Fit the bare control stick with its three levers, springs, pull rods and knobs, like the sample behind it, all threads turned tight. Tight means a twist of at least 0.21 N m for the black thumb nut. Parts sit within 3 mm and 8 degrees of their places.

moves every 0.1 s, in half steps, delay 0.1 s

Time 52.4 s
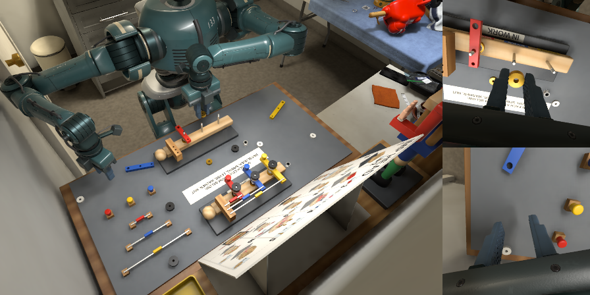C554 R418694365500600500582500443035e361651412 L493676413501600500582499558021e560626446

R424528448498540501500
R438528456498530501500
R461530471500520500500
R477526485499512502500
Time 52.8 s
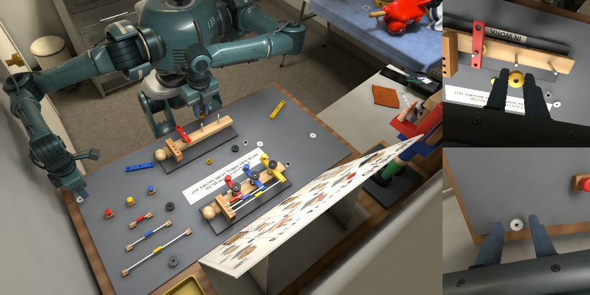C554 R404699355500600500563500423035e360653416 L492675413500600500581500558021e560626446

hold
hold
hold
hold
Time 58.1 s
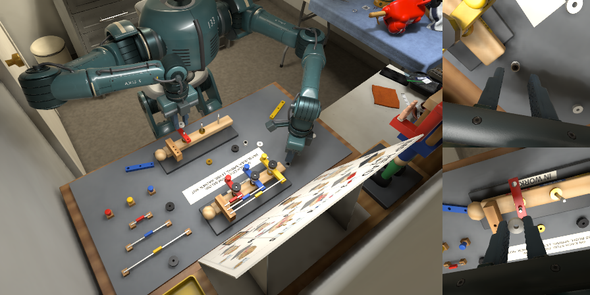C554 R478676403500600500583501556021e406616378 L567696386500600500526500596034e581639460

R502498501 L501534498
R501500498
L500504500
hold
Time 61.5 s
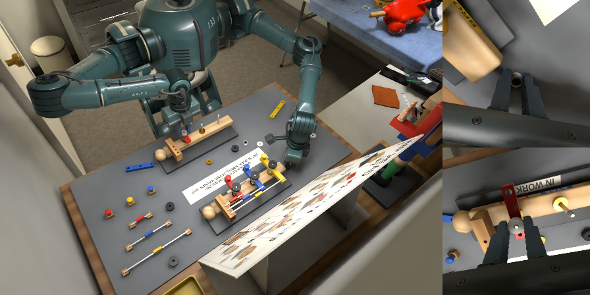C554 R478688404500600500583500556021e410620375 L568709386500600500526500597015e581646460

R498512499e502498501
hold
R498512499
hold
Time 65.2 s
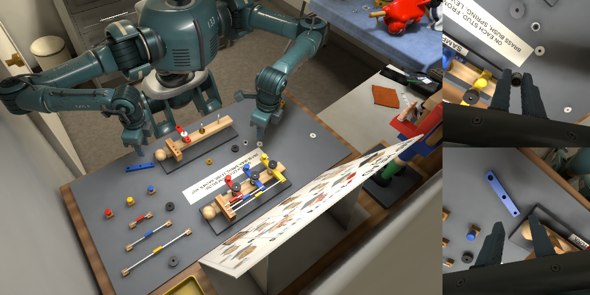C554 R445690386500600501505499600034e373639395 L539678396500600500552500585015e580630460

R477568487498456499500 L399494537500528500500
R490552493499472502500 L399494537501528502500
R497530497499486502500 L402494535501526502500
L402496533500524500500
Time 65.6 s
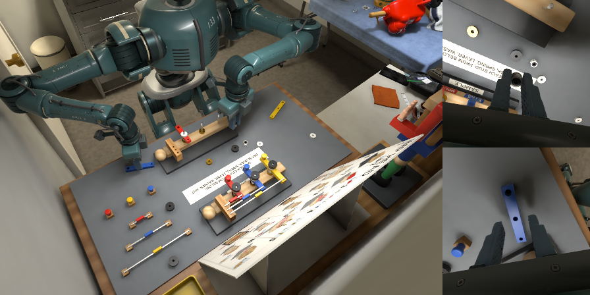C554 R441703383500600500477500597034e368643400 L517677404500600500569500572015e574628455

L404496534500524500500
L413496532500520500500
L432496526499514502500
L451498517499510502500
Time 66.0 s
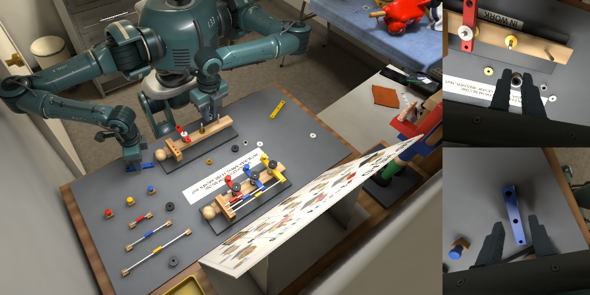C554 R441703383500600500476500597034e368643400 L500676410501600500579500562015e564627448

L472498508
L491500503502502501500
hold
hold
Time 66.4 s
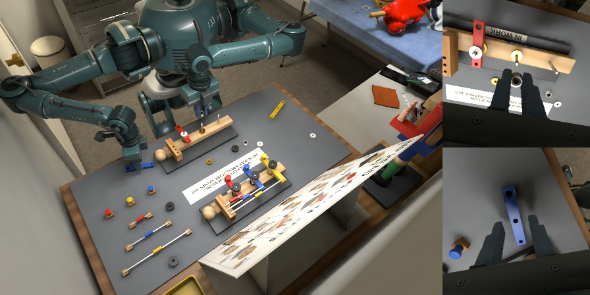C554 R441703383500600500476500597034e368643400 L493676413500600500582500558015e560626446

R500512500 L499512502
R501522498 L497526503
R501526498500502500500 L497536503
R502522501 L499536502
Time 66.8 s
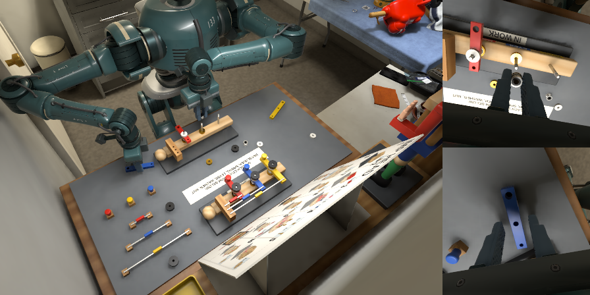C554 R441705383500600500476500597034e368643400 L492678413500600500582500558015e560628446

R500518500 L500534500
R500512500 L500530500
R500506500 L498524499
L500520500
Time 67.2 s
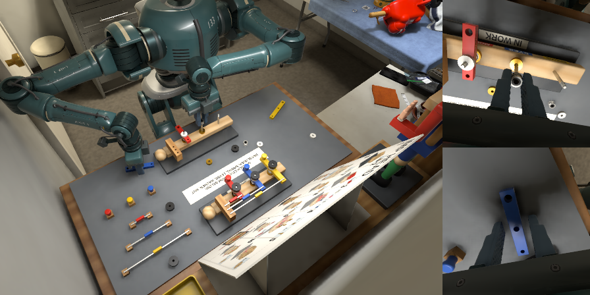C554 R441709383500600500477500597034e369643399 L492686413500600500581500558015e561631445

L500514500
L500508500
hold
hold
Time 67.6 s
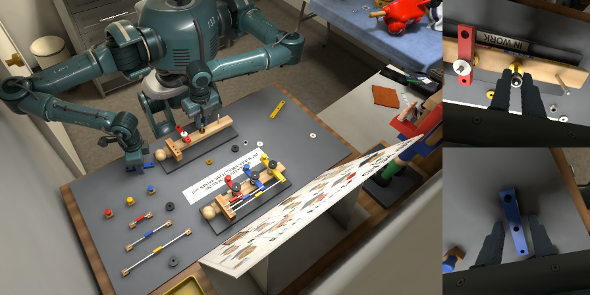C554 R441709383500600500477500597034e369643399 L492689413500600500581500558015e561633445

hold
R500502500500500500466 L500510500
L500522500
L500528500
L500528500
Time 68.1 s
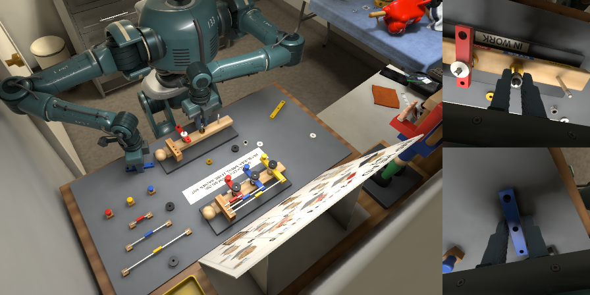C554 R441709383500600500477500597019e369643399 L492691413500600500581500558015e561634445

L500520500
L500512500
L501506498
hold
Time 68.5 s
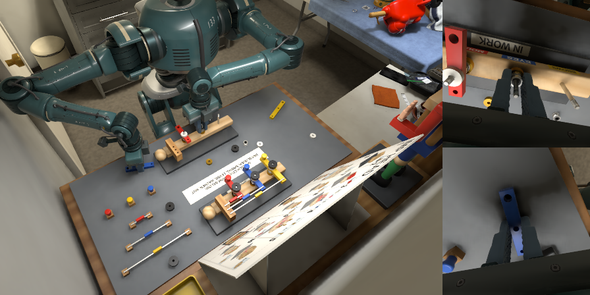C554 R441709383500600500477500597015e369643399 L492695413500600500581500558015e561636445

hold
hold
L500500500500500500520
hold
hold
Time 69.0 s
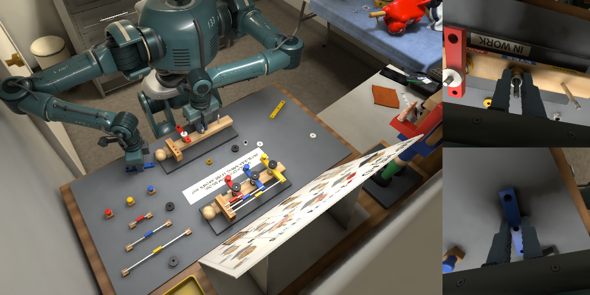C554 R441709383500600500477500597015e369643399 L492696413500600500582500558015e561637445

hold
hold
hold
R500490500 L500490500
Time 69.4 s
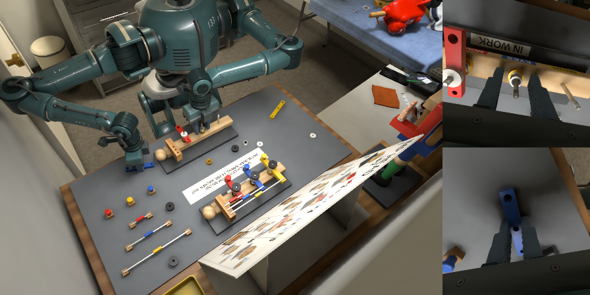C554 R441709383500600500477500597015e369643399 L492696413500600500582500558035e561637445

R500470500 L500470500
R500442500 L504444499
R499416502 L513422500e505452510
R514404510500512500500 L537428503
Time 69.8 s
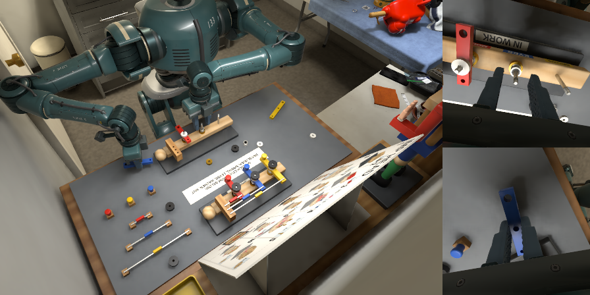C554 R441703383500600500477500597015e368643400 L493689413500600500582500558035e561633445

R539408524500534500500 L574456505
R562426535502550501500e554450445 L598484506500500500500
R580442545502560501500e572434434 L609498506
R589460552502566501500e584422435 L607506507
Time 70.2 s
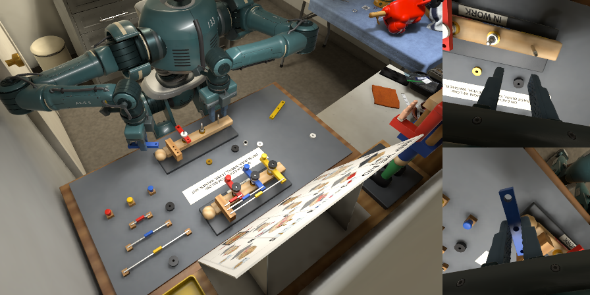C554 R451683388500600500504500600015e374637394 L509679414500600500581501558035e571628453

R592478557502568499500 L605512506
R596486556501570498500 L603520506
R598490556501570498500 L603524506
R596492556502566499500 L603528506
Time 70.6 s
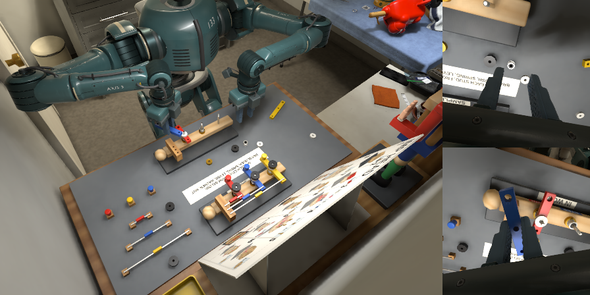C554 R470677400500600499551501586015e395621381 L532682415499600500582501558035e585631466

R588494554502558499500e617448485 L601528505
R577496544501546498500e599454496 L601528505
R555496531501530498500 L601528505
R534498519501516498500 L601528505
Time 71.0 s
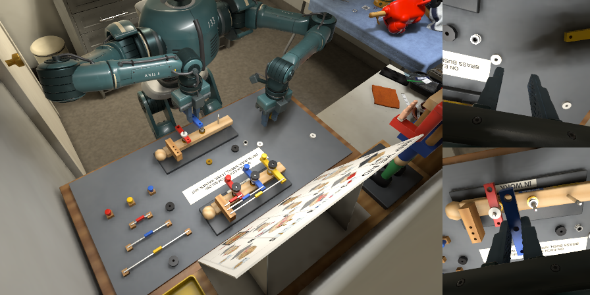C554 R487676410499600499580501561015e419609377 L554688417499600500582501558035e593636479

R516500509 L601528505
R504500501500502500500 L601528505
R500500500 L603528504
L599528505
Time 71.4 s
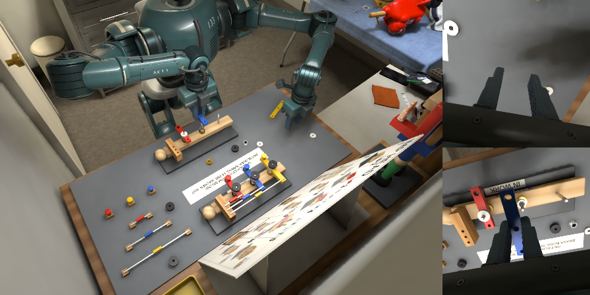C554 R490676412500600500583500556015e425608377 L576694418500600500582501558035e598640489

R500500500 L593530505501502498500
L574532503
L549532502500500500500
L525524499
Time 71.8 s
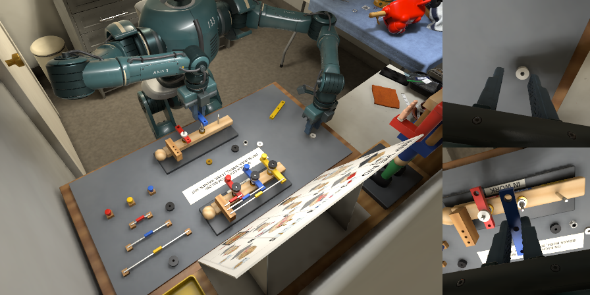C554 R490676412500600500582500557015e425608377 L594701419500600500582500557035e599643494

L510512501
hold
hold
hold
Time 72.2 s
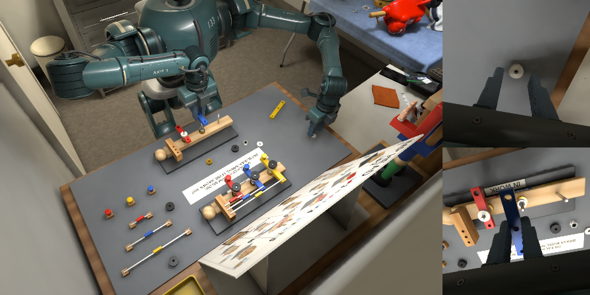C554 R490676412500600500582500557015e425608377 L596703419500600500582500557035e599644495

hold
R503508503 L501512498
R508518509 L502522499
R510524509 L502526501
R510526509501498498500 L500524500
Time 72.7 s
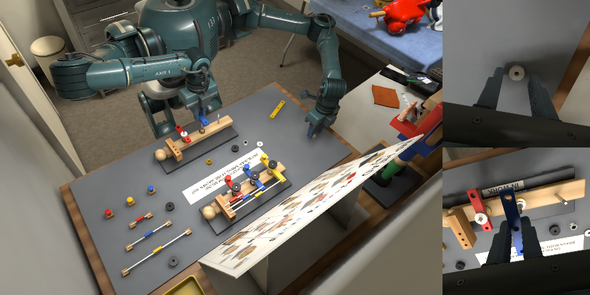C554 R491678413500600500582501557015e427608377 L596706419500600500582500557035e599645494

R505528506 L500520500e499502496
R501528502 L500512500
R502526501 L500504500
R502526501
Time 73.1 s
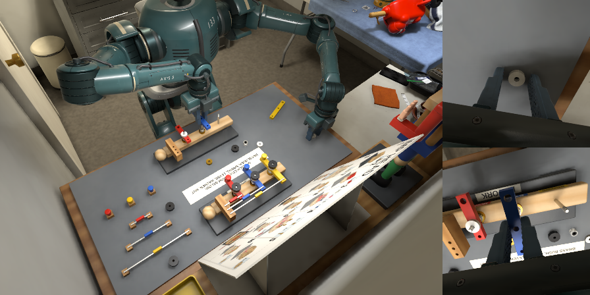C554 R492684414500600500582500557015e430610376 L596709419500600500582500557035e599646494

R500522500
R500518500
R501512498
R500508500
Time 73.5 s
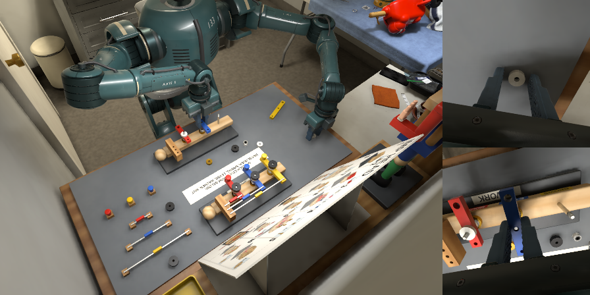C554 R493689414501600500582500557015e431612375 L596709419500600500582500557035e599646494

R500504500
hold
hold
R500510500 L500504500500500500465
R500520500e508502500 L500502500
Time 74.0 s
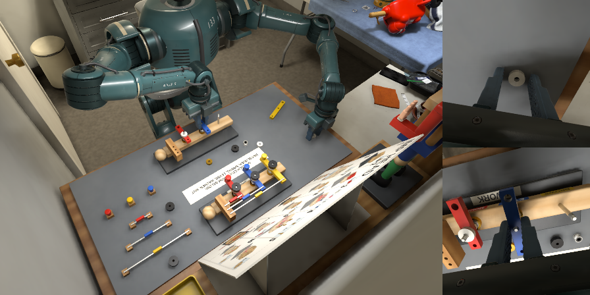C554 R492689414501600500582500557015e432613375 L596709419500600500582500557035e599646494

R500520500
R500512500
R500506500
hold
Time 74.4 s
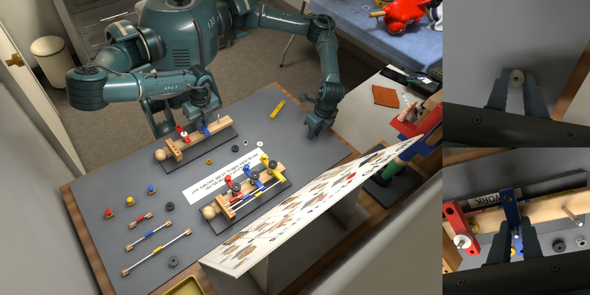C554 R492693414500600500582500557015e433614375 L596709419500600500582500557020e599646494

hold
R501502498500500500526
hold
hold
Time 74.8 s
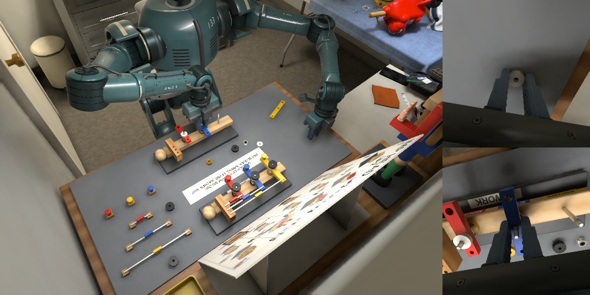C554 R492693414500600500582500557015e433614375 L596709419500600500582500557020e599646494

hold
hold
hold
R500488500 L496488501
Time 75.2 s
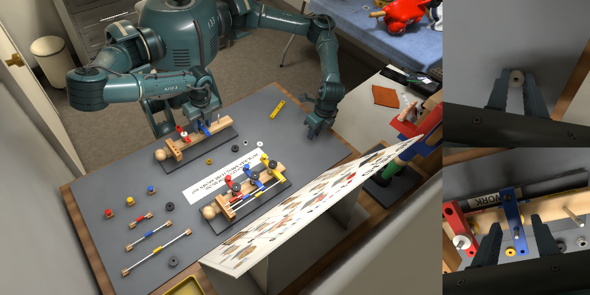C554 R492693413500600500582500557041e433614375 L596709419500600500582500557020e599646494

R500468500 L484466499
R498448491500496500500 L457450496
R496434472499488502500 L426454495
R492442443500474500500 L407462495
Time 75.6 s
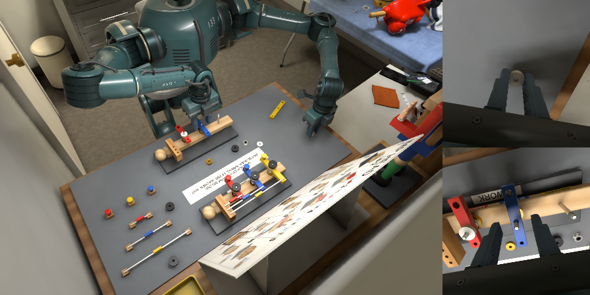C554 R492687413501600500581500558041e430612375 L592703419500600499582500557020e599644494

R488468415500460500500 L401466495
R485494397500450500500 L399466495
R485506391499444502500e454534494 L400468493
R485512391499440502500e463528497 L399468495e482478455
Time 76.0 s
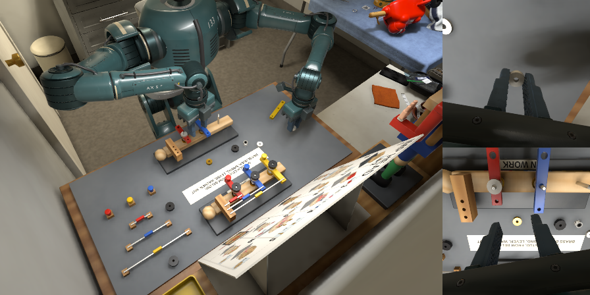C554 R490679397501600500563500577041e419615375 L571695418500600500582500557020e598641489

R484518393498438499500e471528498 L401468495
R486522393498436499500e478530496 L401468495500500500500
R486522393498434499500e487526496 L402468494
R486520393498432499500e495520496 L402468494
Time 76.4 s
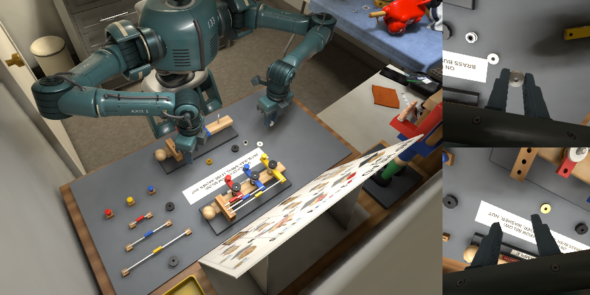C554 R487682374500600500523500597041e412621374 L550688416500600500582500557020e593636478

R484520393498432499500 L402468494
R486520393498432499500 L400470493
R486522393498432499500 L400472493
R488524394498434499500 L400476493
